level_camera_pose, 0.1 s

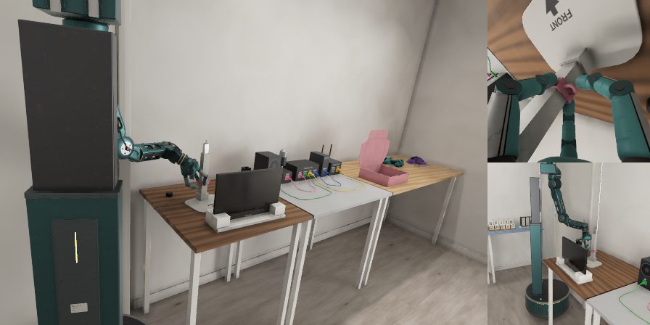R -168 529 1407, 39 83 39, -91 28 31, 33, tips 0 -27 152, 17 10 150, -24 14 152. Base. Camera 1408, 3 27 96, 99 -11 0
R458632602539583539409528531033t500500500i500500500m500500500 B500500500

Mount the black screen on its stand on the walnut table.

R458639602539583539409528531018t500506499m505496498
